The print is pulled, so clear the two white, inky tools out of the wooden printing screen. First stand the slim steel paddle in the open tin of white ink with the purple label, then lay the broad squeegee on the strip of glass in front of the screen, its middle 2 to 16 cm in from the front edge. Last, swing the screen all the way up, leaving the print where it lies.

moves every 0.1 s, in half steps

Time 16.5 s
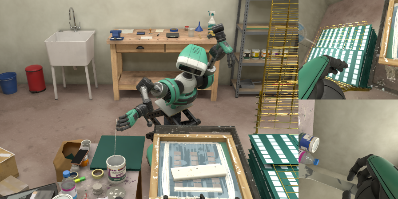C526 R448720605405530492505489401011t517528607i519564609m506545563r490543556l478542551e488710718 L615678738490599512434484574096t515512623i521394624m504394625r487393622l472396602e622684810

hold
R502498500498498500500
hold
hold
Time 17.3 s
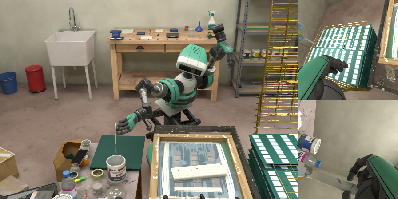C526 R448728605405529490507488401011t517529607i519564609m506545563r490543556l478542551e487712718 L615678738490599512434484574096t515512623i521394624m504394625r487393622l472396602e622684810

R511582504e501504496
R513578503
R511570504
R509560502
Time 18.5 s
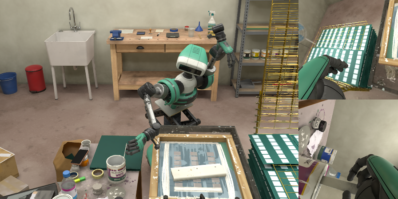C526 R459757605405529490506488401011t516529607i519564609m506545563r490543556l478542551e490717713 L615678738490599512434484574096t515512623i521394624m504394625r487393622l472396602e622684810

hold
hold
hold
hold
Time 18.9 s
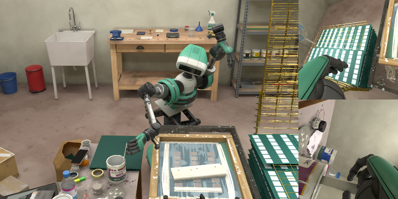C526 R459757605405529490506488401011t516529607i519564609m506545563r490543556l478542551e490717713 L615678738490599512434484574096t515512623i521394624m504394625r487393622l472396602e622684810

hold
R500498502t502511494
hold
hold
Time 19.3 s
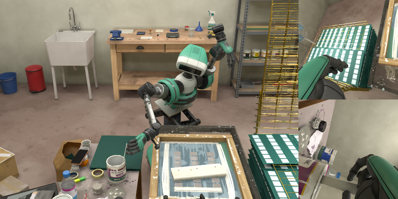C526 R459757605405529490506488401011t517528607i519564609m506545563r490543556l478542551e490717713 L615678738490599512434484574096t515512623i521394624m504394625r487393622l472396602e622684810

hold
Rt500506497i500492496
Rt499500500i500499500
Rt499499500i500501500
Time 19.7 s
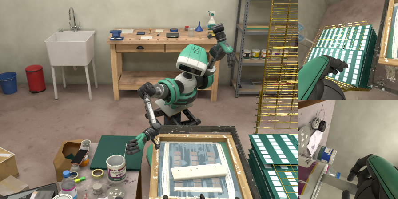C526 R459757605405529490506488401011t518528607i518564609m506545563r490543556l478542551e490717713 L615678738490599512434484574096t515512623i521394624m504394625r487393622l472396602e622684810

Rt499498500i500502500
Rt499497500i500503500
Rt500495500i500506500m500500502r500499501l500499501
Rt500491501i499510499m500499505r501497503l500500503
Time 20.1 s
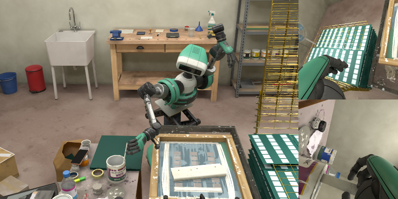C526 R459757605405529490506488401016t517525607i519567609m506545563r490542556l478542551e490716713 L615678738490599512434484574096t515512623i521394624m504394625r487393622l472396602e622684810

Rt499494500i498508498m500500506r500498506l500499503
Rt499497499m500500506l501498506
Ri499501499m500500506r500500503
Rm500499505r500500502l500500503
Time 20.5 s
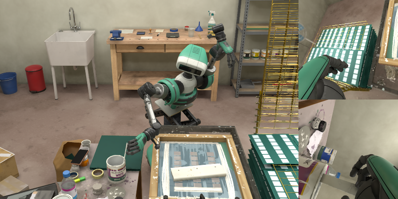C526 R459757605405529490506488401025t516519607i517575608m506544571r490540562l478539557e490716713 L615678738490599512434484574096t515512623i521394624m504394625r487393622l472396602e622684810

Rr500500502l500500502
Rr500500502
Rr500500502
Rr500500502l501500501
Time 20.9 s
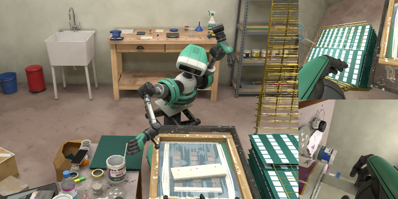C526 R459757605405529490506488401024t516519606i517575608m506543574r490540564l478539559e490716713 L615678738490599512434484574096t515512623i521394624m504394625r487393622l472396602e622684810

R511496502r500500502
R529490504
R552484505e512490499
R571482508
